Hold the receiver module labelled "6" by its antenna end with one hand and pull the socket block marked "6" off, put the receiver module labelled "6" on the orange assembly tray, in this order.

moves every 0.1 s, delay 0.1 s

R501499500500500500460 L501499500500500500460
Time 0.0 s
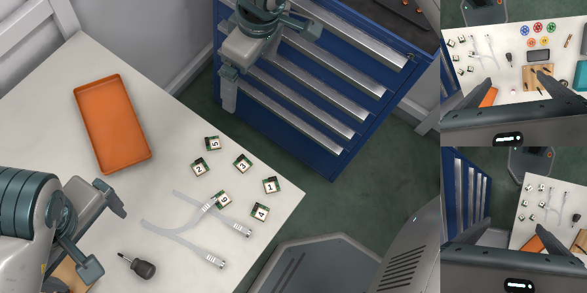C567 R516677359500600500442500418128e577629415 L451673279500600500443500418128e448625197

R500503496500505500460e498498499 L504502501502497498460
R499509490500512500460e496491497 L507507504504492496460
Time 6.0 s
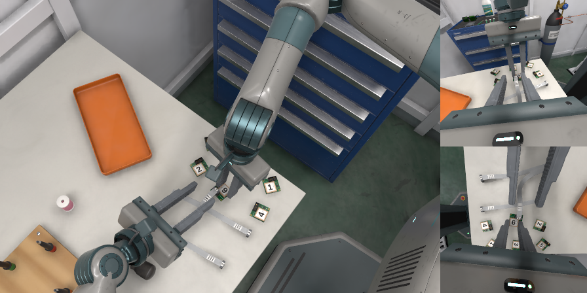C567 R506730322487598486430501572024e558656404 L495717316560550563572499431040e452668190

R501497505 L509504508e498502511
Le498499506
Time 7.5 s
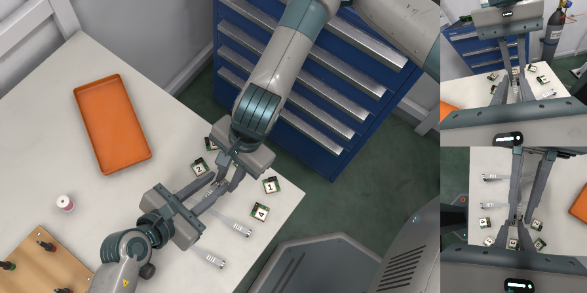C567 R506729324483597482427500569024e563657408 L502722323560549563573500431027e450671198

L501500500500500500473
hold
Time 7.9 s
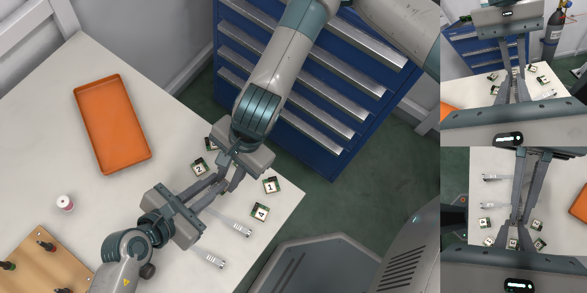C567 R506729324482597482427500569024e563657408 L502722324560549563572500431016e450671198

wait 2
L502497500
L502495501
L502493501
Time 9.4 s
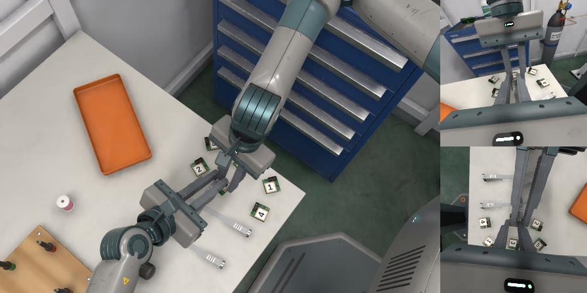C567 R506729324483597481427500569024e563657408 L503718324560549563573500431016e450669199

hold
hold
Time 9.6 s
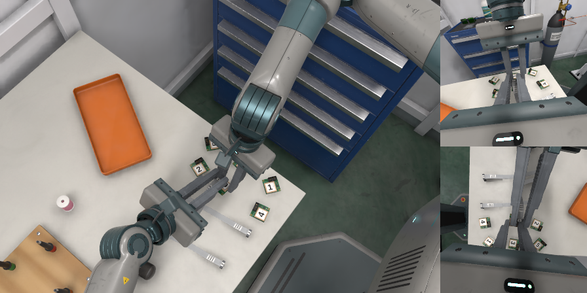C567 R506729324483597482427500569024e563657408 L503717324560549563573500431016e449668199

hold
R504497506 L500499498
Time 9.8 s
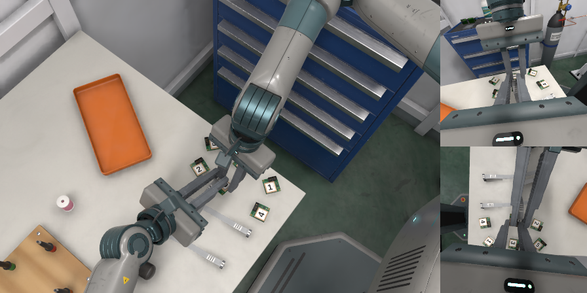C567 R506729324483597481427500569024e563657408 L503717324560549563573500431016e449668199

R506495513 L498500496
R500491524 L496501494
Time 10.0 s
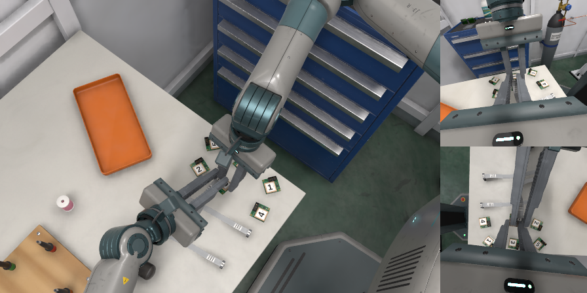C567 R506728325483597482427500569024e564657408 L503717324560549563573500431016e449668199

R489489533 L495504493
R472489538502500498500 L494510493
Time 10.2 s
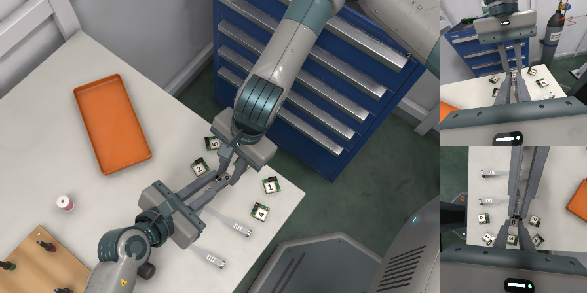C567 R506727329482597482427500569024e567656410 L502717323560549563572500431016e450669198

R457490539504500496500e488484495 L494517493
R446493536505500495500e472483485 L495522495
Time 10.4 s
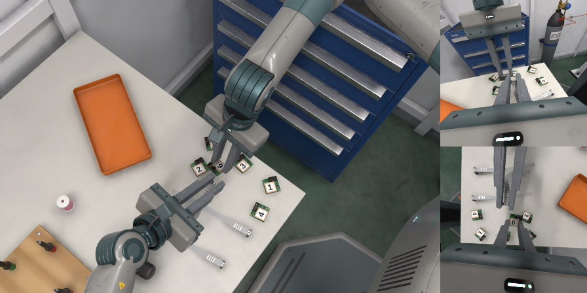C567 R501725336484597482427500568024e569654411 L501719322560549563573500431016e450669196

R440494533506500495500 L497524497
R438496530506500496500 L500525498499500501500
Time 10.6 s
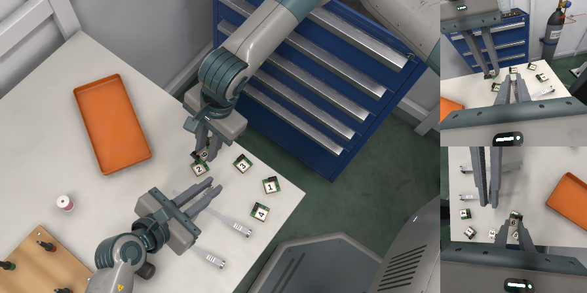C567 R492724342487598485427501568024e565651409 L500723321560549563572500431016e451671196

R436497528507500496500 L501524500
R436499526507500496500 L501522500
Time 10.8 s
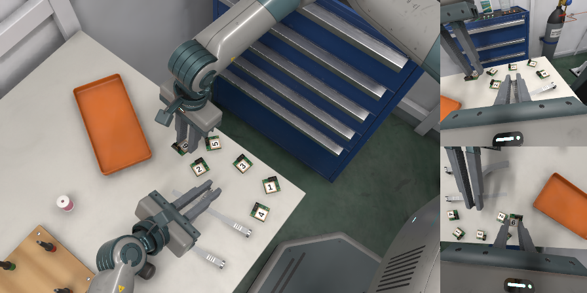C567 R481724347491599488427501568024e559649405 L499727321560549563572500431016e452674196

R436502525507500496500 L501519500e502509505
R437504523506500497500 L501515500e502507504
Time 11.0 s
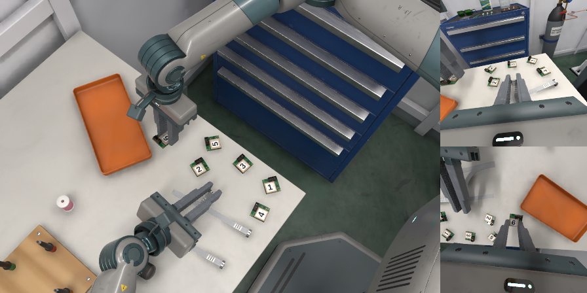C567 R470724351494599491427501568024e551648400 L500731321560550563572500431016e452676196

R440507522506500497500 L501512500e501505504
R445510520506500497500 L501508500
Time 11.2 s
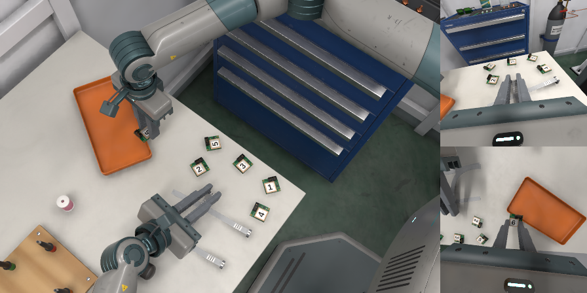C567 R459725355496600494427502568024e543648392 L499734321560550563572500431016e453677197

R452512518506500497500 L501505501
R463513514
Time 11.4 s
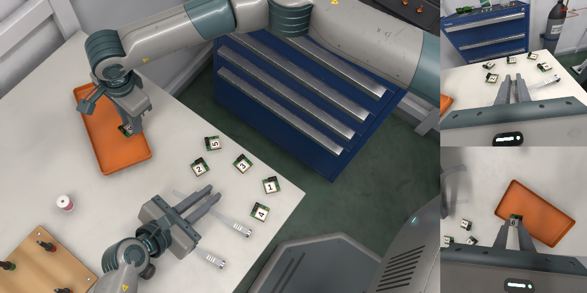C567 R450726359499600496427502568024e535649383 L499735321560550563573500431016e453678197

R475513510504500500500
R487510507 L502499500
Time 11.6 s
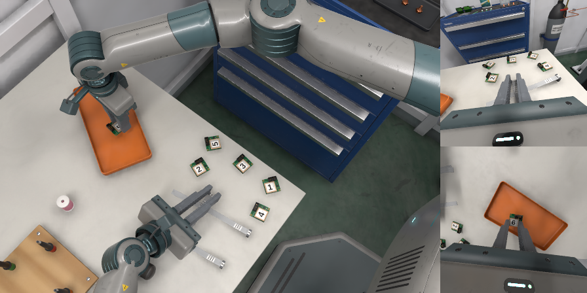C567 R443729361501600498427502568024e529650373 L499736321560550563573500431016e453678197

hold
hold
